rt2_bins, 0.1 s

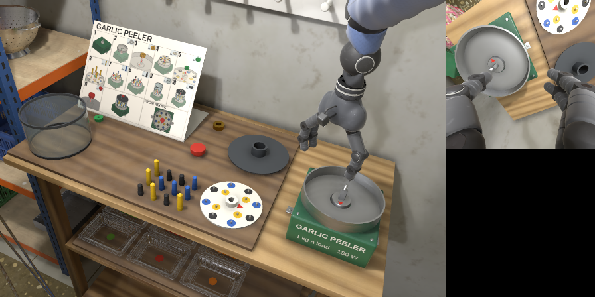R 808 -409 189, 2 1 -100, 13 99 1, 108, tips 0 -69 177, 15 62 179, -15 61 178. Camera 114 -702 752, 57 53 -63, 72 -69 7

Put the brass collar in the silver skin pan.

0 130 138 125 128 127 137 101 128 130 128 128 125 128 128 125 128
